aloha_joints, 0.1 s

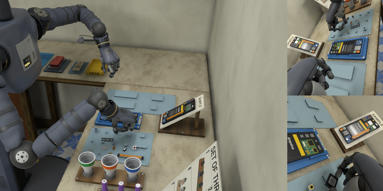R joints 30 24 -31 109 34 -81 6, 542 -111 837, 3 -1 -100, 84 55 2, 12, tips 18 28 107, 18 65 108, 7 45 63, -10 42 56, -22 42 51. L joints 60 72 -65 135 73 -58 15, 404 187 922, 0 0 -100, -67 74 0, 23, tips 16 -20 107, 17 -73 108, 6 -43 74, -10 -40 66, -22 -39 59. Torso joints 650. Base. Camera 714 -1049 1644, -9 83 -55, 99 13 3
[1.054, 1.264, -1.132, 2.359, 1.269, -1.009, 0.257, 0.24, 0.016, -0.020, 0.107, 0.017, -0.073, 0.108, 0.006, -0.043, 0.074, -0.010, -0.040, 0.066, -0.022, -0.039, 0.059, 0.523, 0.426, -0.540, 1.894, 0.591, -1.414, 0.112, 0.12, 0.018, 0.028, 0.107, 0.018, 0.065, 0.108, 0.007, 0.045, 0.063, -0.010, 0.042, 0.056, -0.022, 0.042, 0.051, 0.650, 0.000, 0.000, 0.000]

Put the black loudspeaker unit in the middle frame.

[1.054, 1.265, -1.132, 2.359, 1.270, -1.008, 0.255, 0.24, 0.016, -0.021, 0.107, 0.017, -0.073, 0.107, 0.006, -0.043, 0.074, -0.010, -0.040, 0.066, -0.021, -0.039, 0.059, 0.490, 0.329, -0.643, 2.052, 0.284, -1.579, 0.384, 0.00, 0.018, 0.032, 0.105, 0.019, 0.060, 0.106, 0.007, 0.045, 0.063, -0.010, 0.042, 0.056, -0.021, 0.041, 0.052, 0.650, 0.000, 0.000, 0.000]
